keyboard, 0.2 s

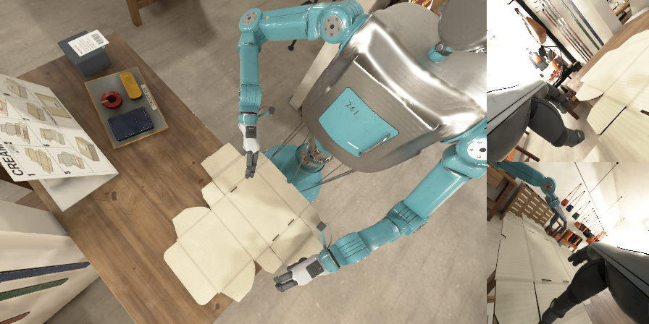R 145 765 285, 1 91 -41, 2 -41 -91, 96, tips 16 -12 123, 21 106 124, 4 106 125. L 257 776 -77, -32 93 -20, 78 37 50, 47, tips 15 -15 124, 21 -77 125, 4 -77 125. Base. Camera 822, 15 93 34, 99 -16 0

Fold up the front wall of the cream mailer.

R> d1 r14 s19 i3 q5 j2 L> d14 r16 w28 k1 e1 j1
